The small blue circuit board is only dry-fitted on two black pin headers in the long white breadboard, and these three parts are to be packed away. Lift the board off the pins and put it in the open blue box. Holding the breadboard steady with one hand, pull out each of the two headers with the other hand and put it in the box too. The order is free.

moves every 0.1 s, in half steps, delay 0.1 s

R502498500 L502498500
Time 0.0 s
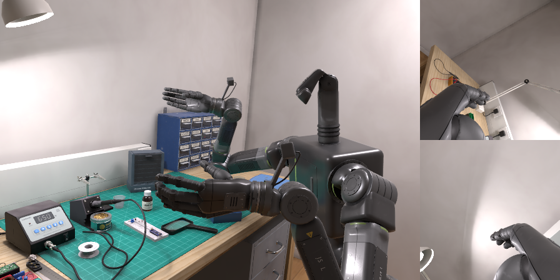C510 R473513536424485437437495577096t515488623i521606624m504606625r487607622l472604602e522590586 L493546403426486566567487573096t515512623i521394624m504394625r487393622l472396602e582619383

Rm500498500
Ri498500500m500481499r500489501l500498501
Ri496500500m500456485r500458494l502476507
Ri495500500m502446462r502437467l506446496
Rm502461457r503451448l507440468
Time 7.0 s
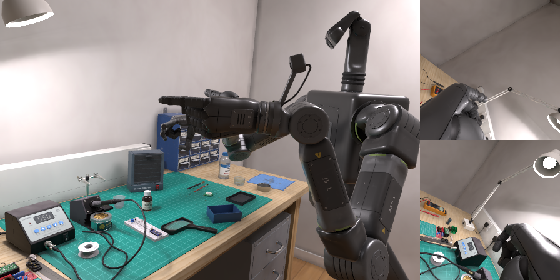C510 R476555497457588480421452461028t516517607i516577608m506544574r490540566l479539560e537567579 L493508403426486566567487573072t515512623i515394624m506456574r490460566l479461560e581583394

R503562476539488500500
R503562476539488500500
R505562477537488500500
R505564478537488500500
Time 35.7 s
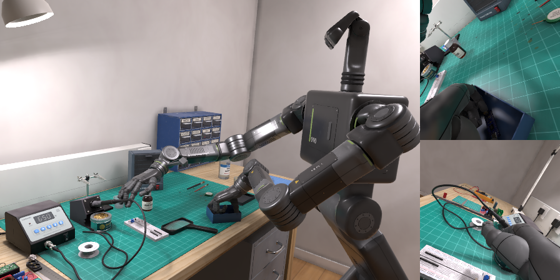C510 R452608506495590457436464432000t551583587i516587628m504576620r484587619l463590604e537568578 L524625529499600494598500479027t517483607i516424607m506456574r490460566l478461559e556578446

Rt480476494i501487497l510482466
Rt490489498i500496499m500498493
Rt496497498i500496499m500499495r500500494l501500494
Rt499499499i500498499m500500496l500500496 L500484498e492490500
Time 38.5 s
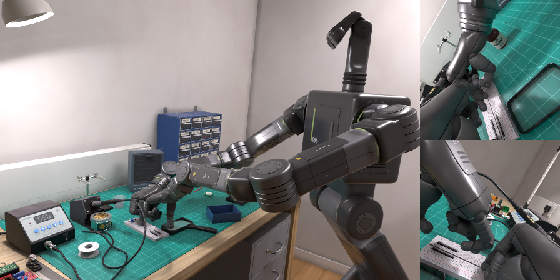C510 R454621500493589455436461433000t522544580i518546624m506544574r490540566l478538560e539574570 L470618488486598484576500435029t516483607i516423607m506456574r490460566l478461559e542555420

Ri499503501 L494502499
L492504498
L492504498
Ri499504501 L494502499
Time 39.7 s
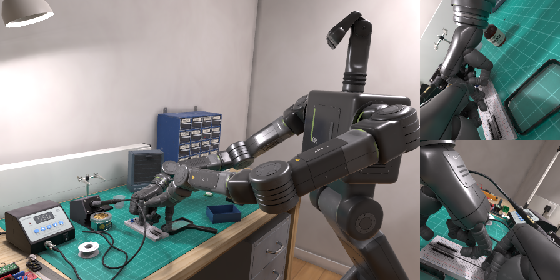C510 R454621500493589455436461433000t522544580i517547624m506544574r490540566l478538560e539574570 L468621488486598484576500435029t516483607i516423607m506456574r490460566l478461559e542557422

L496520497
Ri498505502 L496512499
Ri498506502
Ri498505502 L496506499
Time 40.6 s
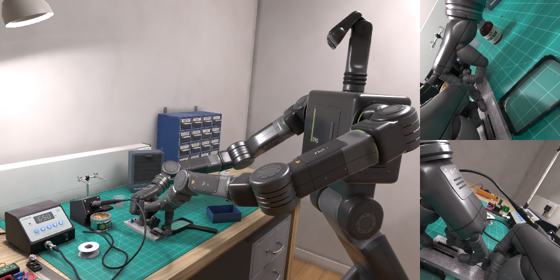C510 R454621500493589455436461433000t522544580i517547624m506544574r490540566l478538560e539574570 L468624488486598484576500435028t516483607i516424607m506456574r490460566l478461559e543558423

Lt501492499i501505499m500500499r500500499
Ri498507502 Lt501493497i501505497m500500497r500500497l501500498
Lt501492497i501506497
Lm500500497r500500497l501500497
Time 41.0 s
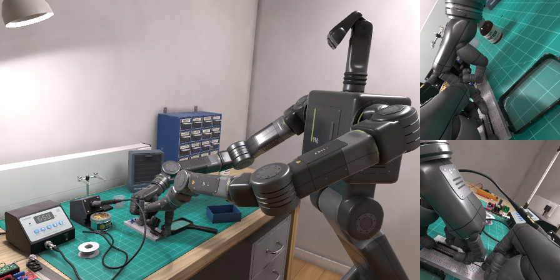C510 R454621500493589455436461433000t522544580i517547624m506544574r490540566l478538560e539574570 L469624488486598484576500435020t517477606i517429606m506456572r490460564l479461558e543558423

Ri498508502 Lt500490498i501508498m500500497l500499498
Lt500489497i501509498r500499498
Lr500499498l500499499
Ri498509502 Lt501487496i502510497m500500499
L496504499
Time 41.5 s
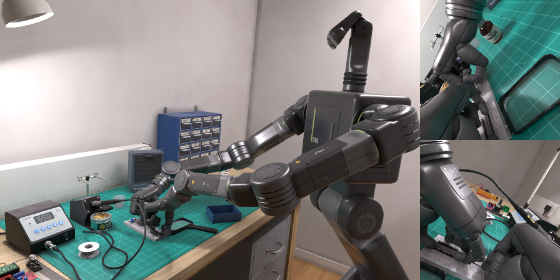C510 R454621500493589455436461433000t522544580i517547624m506544574r490540566l478538560e539574570 L468624488486598484576500435019t517478607i517430607m506456569r490459562l479460556e543558423

L496502499t501486496i502511496m500500499l500500499
hold
L496500499t501485495i502512495m500500499r500499499
L496498499
Lt501484494i502514494m500500499r500499499l501500499
Li502513494m500499498r500499498l500499498
L496496499t501483493i502515493m500500497r500499497
Lt501482493i503515493m500499497l500499498
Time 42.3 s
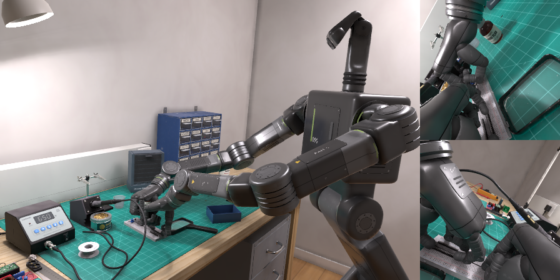C510 R454621500493589455436462433000t521544580i517547624m506544574r490540566l478538560e539574570 L469624488487598483576500435019t517477607i517430607m506456566r490457559l478459553e543558423

Lt501481492i503517492
L494494499t501480492
Ri498510503 Lt502480491i504518491m500500501l500500501
L496496499t502479491i504519491
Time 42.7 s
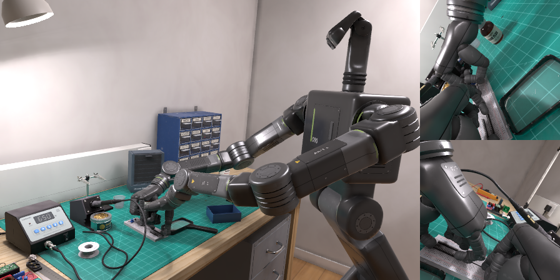C510 R454621500493589455436462433000t521544580i517547624m506544574r490540566l478538560e539574570 L468623488486598484576500435020t517477608i517429608m506455564r490457557l478458551e543558423

Ri497512503 L498502498t502481492i503517492m500501500l501500500
Ri497510502 Lt501483493i502516493m500500499r499500499l500500499
L496502497t501480491i502518491
L496500497t501482493i502516493m500499498l500500499
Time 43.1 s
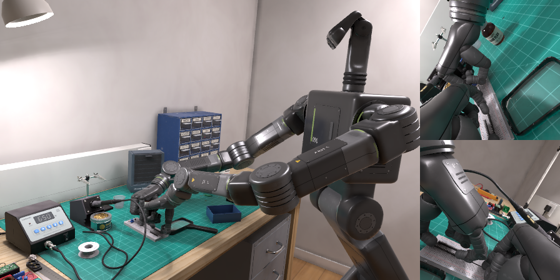C510 R454621500493589455436461433000t522544580i517548625m506544574r490540566l478538560e539574570 L468623488486598484576500435019t517477607i518429608m506455564r490457556l478458551e543558422

Ri497511503 L496498497t501486495i501513495r500499499
Ri497512503 L496496499t501487495i501512495
L496496499
Ri498510502 L496494497i502512495
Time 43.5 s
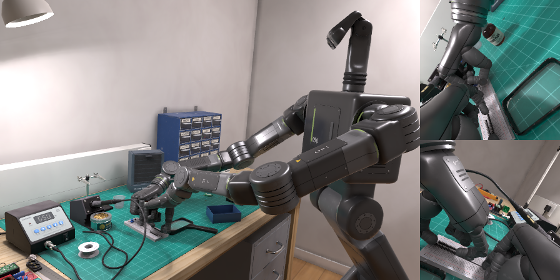C510 R454621500493589455436461433000t522544580i517548625m506544574r490540566l478538560e539574570 L468622488486598484576500435020t517477607i517429608m506455562r490457556l478458551e542557422

L495490497
Ri497511502 L495486497
Ri498509503 L496484499
L496488497
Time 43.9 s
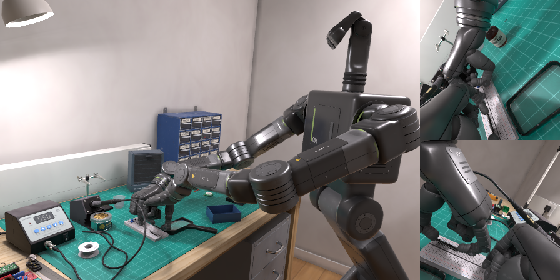C510 R454621500493589455436461433000t522544580i517549624m506544574r490540566l478538560e539574570 L468619488486598483576500435020t517477607i517429608m506455562r490456556l478458551e542556422

Ri498508503 L496494497
Ri497510503
Ri498509502
Ri498508502
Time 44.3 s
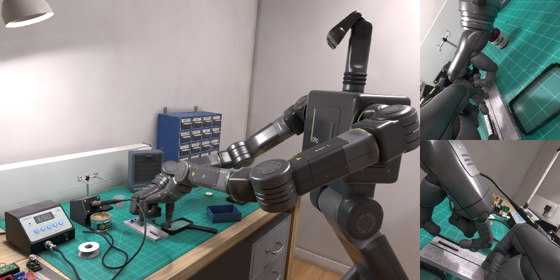C510 R454621500493589455436461433000t522544580i517548625m506544574r490540566l478538560e539574570 L469618488486598484576500435020t517477607i517429608m506455562r490456556l478458551e542556421

hold
Ri498509502 L496502499
R502520500e497494504 L507490508
R502496500 L521474517
R500480498i498510502 L540462531502494498500e498488489
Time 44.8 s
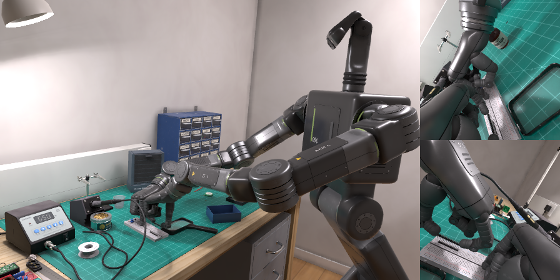C510 R454621500494589455436462433000t522544580i517549625m506544574r490540566l478538560e539574571 L469617489487598483576500435020t517477607i517429608m506455562r490456556l478458551e542556421

R500468498i498508502 L560458543504484499500e498494498
R504450499i500499500 L577462553507478497500m500500501e500506508
R507432504i501495499 L586470559507476497500t502484493i503515493e502516521
R510414512500504500500i501493498 L586480559507476495500t502482492i503517492e504522531
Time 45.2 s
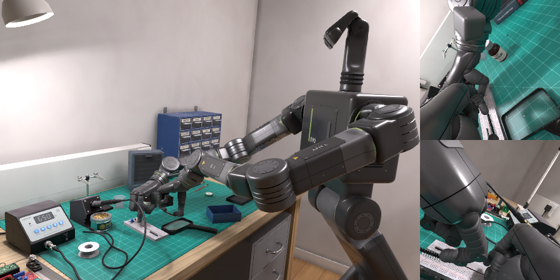C510 R454616500495590457436464433000t522544580i516555627m506544574r490540566l478538560e538571575 L479610497489598485582501442020t517477607i517429608m506455562r490456556l478458551e542555420

R511406527500510500500 L583488560507474495500t502479491i504519490e506524540
R518422551500512500500 L582496558507474495500t502477490i504521489e507526546
R527448573500514500500 L583498560507476497500t501479491i503519490m500500499e508528551
R532474582500512500500 L585500561507476497500t501483493i502516492e512532558
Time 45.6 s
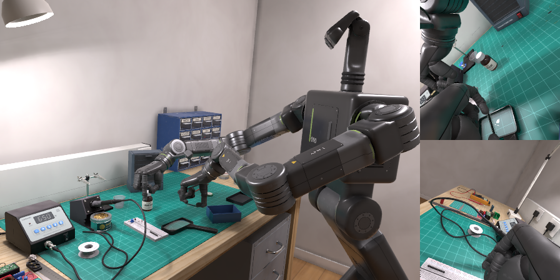C510 R456599506492590457432464436000t522544580i517548625m506544574r490540566l478538560e539563586 L496607509494599489591501458020t517477607i517429608m506455563r490456556l478458551e543560427

R529488574500510500500 L585504561507476497500t501485494i503514494e515532563
R519494545 L582508556507478497500t501487495i502512495e519530563
R508498518 L577514551507480497500e522530562
R502498500500500500500 L561522541505486497500e520526549
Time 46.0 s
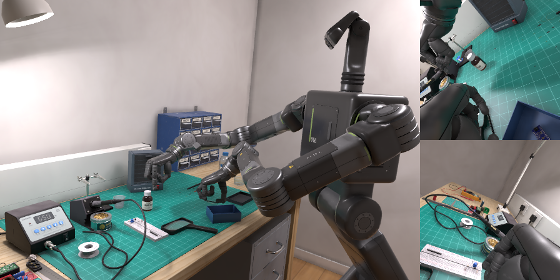C510 R461596521489590458428464441000t522544580i517548625m506544574r490540566l478538560e547560599 L513608522497600493596501473020t516477607i517429608m506455562r490456556l478458551e546566439

L545530530
L525524516m500500501
hold
hold
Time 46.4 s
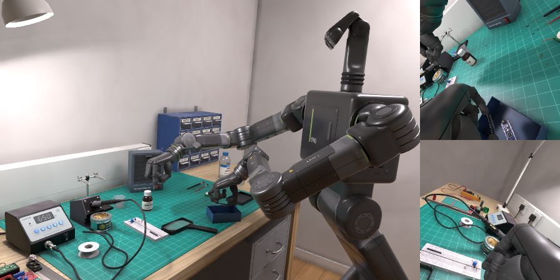C510 R461596521489590458427464441000t522544580i517548625m506544574r490540566l478538560e547560599 L523613529499600495598500480020t516477607i517429608m506455562r490456556l478458551e549571446

hold
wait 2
L504498499
L506496499
hold
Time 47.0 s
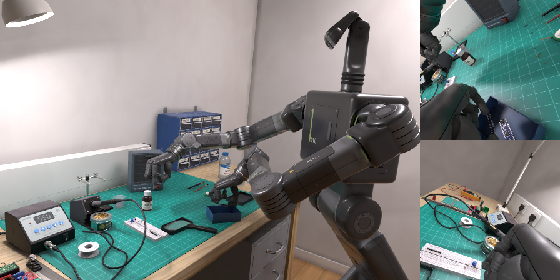C510 R461596521489590458428464441000t522544580i517548625m506544574r490540566l478538560e547560599 L523613529499600495598500479020t516477607i517429608m506455563r490456556l478458551e549571446

hold
hold
L501512496500502500500
L501526496500504500500
L501538496
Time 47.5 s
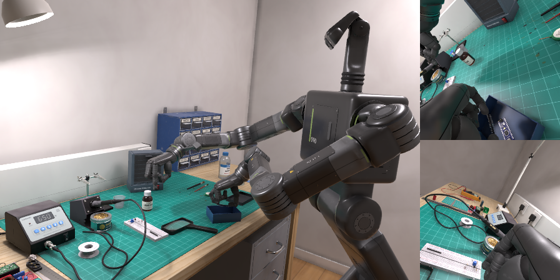C510 R461596521489590458428464441000t522544580i517548625m506544574r490540566l478538560e547560599 L524615529499600495598500479020t516477607i517429608m506455563r490456556l478458551e550571446

L500540498e518520502
L502534500e522524503
L502524498t501490497i502509497e520522504
L502512498t500497499i500503499e512514502
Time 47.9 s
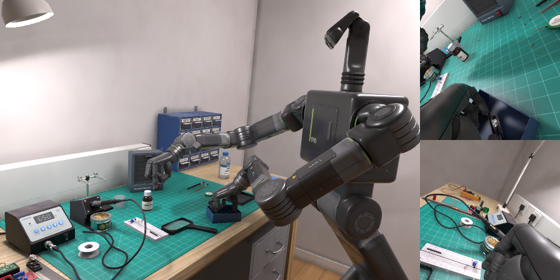C510 R461596521489590458428464441000t522544580i517548625m506544574r490540566l478538560e547560599 L523622529499600495597500478020t516477607i517429608m506455563r490456556l478458551e553575446

Lt500501500i500499500e506506501
Lt499509501i498491501m500501503r500502502l500501502
Li499493501m500502507r500501504l500501503
Lt500504500m500502507r500502507l501502506
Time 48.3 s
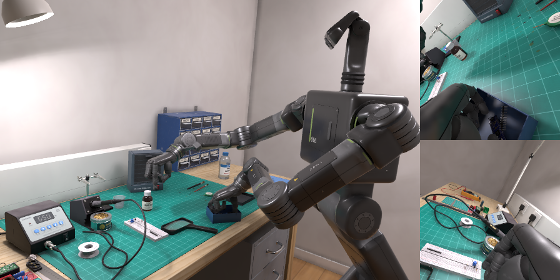C510 R461596521489590458428464441000t522544580i517548625m506544574r490540566l478538560e547560599 L523624529499600495597500478022t516478607i517427608m506455565r490458557l478459552e555577446

Li500499500m500500506r500500504l501501504
Lm500500504r500500502l500500503
Lm500500503r500500502l500500502
Lm500500502
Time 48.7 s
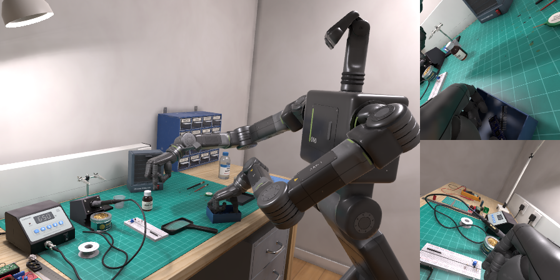C510 R461596521489590458428464441000t522544580i517548625m506544574r490540566l478538560e547560599 L523624529499600495597500478024t516480607i516425608m506457573r490458562l478460557e555577446

Lr500500502
Lr500500502l501500501
hold
Lr500501501
Lr500501501l500500501
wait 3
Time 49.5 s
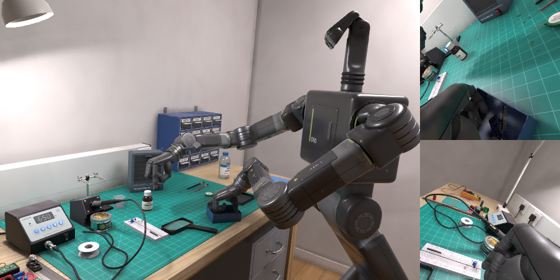C510 R461596521489590458428464441000t522544580i517548625m506544574r490540566l478538560e547560599 L523624529499600495597500478025t516481607i516425608m506456574r490460566l478461560e555577446

hold
hold
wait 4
L501472496
L493444492t500503500i500497500
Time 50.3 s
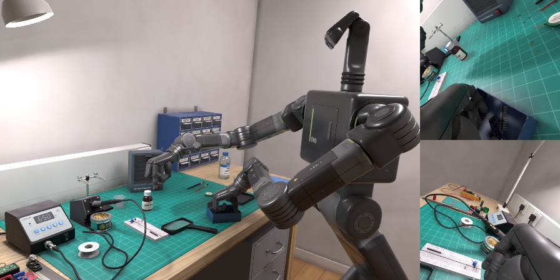C510 R461596521489590458428464441000t522544580i517548625m506544574r490540566l478538560e547560599 L523623528499600495597500478025t516481607i516425608m506456574r490460566l478460560e555577446

L475428481500502500500
R499498494 L456428464498506502500
R494502472500498500500 L437446448495514503500e457448450
R484508448500494500500 L425468439493520503500e454436437
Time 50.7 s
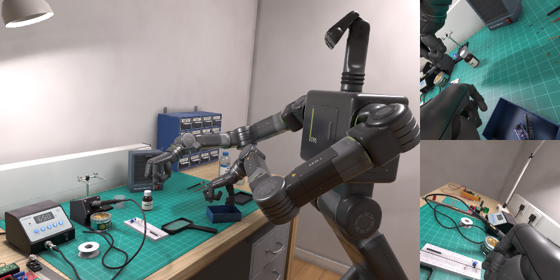C510 R461596520489590458428464441000t522544580i517548625m506544574r490540566l478538560e547560599 L517610524498600494597501475029t516483607i516423608m506456574r490460566l478460560e550572442

R478528428500488500500 L416484433493524503500e463440431
R475550423500486500500 L416492433493526503500
R480570430500486500500 L416494433493526505500
R485576446500488500500 L416494433493526505500
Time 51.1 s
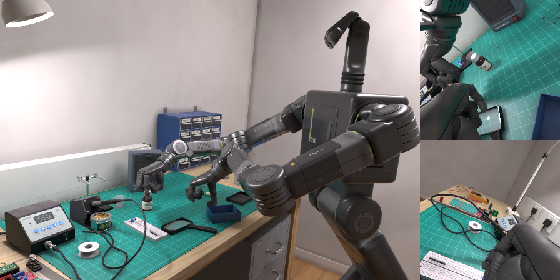C510 R457602508493590457432464436000t522544580i517548625m506544574r490540566l478538560e540564587 L502607512495599490592501461029t516483607i516423608m506456574r490460566l478460560e543561429

R492570468 L418498434493526505500
R497560483 L416500431493526505500
R499542494502500502500 L418506434493526505500e492470468
R503528496 L419514436493524505500e494474478
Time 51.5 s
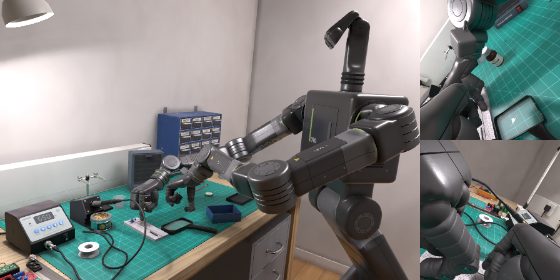C510 R454616500495590456435464433000t522544580i517548625m506544574r490540566l478538560e538571575 L484607499490598486583500444029t516483607i516423608m506456574r490460566l478460560e542555420

R502524500 L427526440495516503500e498488491
R502524500500500500500 L441536451e502502502
R502526498i500499500 L462542467
R504534499 L481538484
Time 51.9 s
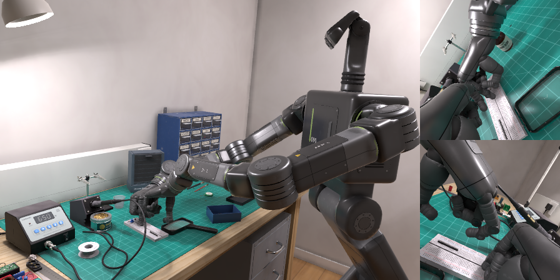C510 R454621500494590456436463433000t522544580i517546624m506544574r490540566l478538560e539573572 L468614486487598484576500435029t516483607i516423608m506456574r490460566l478460560e541552417

R506536501i500502501 L493524492
hold
Ri499504501
hold
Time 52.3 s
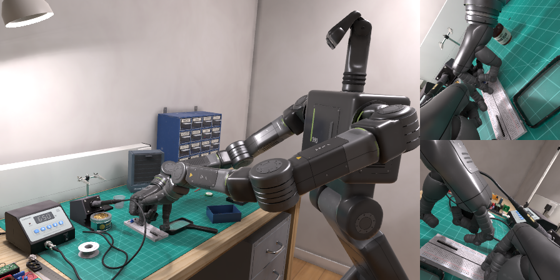C510 R453621500494589455436462433000t522544580i518546624m506544574r490540566l478538560e538573570 L467618485486598484576500435029t516483607i516423608m506456574r490460566l478460560e542555419

Ri499504501
Ri498505502
Ri498506502 L496500499
R506534499i498505502 L494500499
